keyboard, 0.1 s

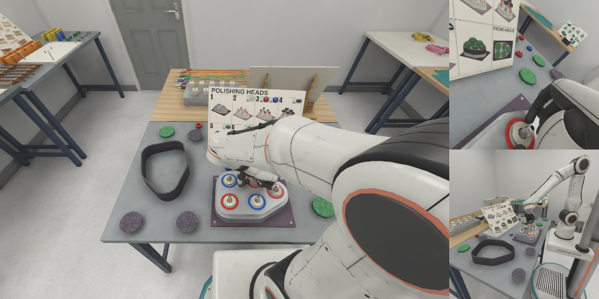R 119 643 402, -1 100 0, 95 1 30, 25, tips 24 34 155, 24 98 156, 9 63 96, -14 59 85, -31 57 77. Base. Camera 713, 0 75 66, 100 0 0

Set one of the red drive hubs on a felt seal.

> r7 s1 z3 thumb -1 0 0 middle 0 -1 3 ring 0 0 2 little 0 -1 1
